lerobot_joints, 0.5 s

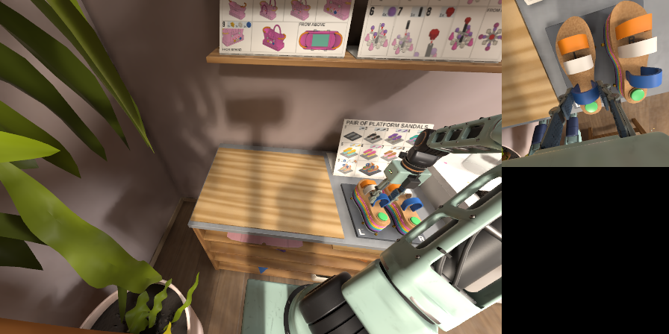R joints 57 40 27 93 -22 52 -22, 446 -332 135, -1 0 -100, 0 -100 0, 53. Torso joints 377. Base. Camera 1 144 715, 69 8 -72, 12 -99 0
{"j1.pos": 57.3, "j2.pos": 40.2, "j3.pos": 26.7, "j4.pos": 93.3, "j5.pos": -22.1, "j6.pos": 52.1, "j7.pos": -22.0, "grip.pos": 38, "t1.pos": 376.7, "forward.pos": 0.0, "left.pos": 0.0, "turn_left.pos": 0.0}

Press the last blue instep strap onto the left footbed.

{"j1.pos": 57.5, "j2.pos": 40.5, "j3.pos": 26.7, "j4.pos": 93.6, "j5.pos": -22.1, "j6.pos": 51.1, "j7.pos": -22.1, "grip.pos": 53, "t1.pos": 376.9, "forward.pos": 0.0, "left.pos": 0.0, "turn_left.pos": 0.0}
